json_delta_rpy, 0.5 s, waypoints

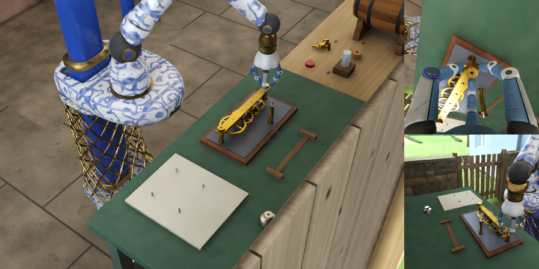R 446 294 911, 0 0 -100, 100 -5 0, 35, tips 0 -26 147, 22 13 147, -22 13 146. Base. Camera 1177 -970 2094, -45 55 -70, 79 61 -4

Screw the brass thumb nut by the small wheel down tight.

{"arm": {"position": {"x": -0.7, "y": 0.9, "z": 0.1}, "rotation": {"roll": -0.1, "pitch": 0.0, "yaw": 60.1}, "grip": 0.25, "index": {"index_x": 0.2, "index_y": 0.0, "index_z": 0.0}, "middle": {"middle_x": -0.1, "middle_y": 0.1, "middle_z": 0.0}}}
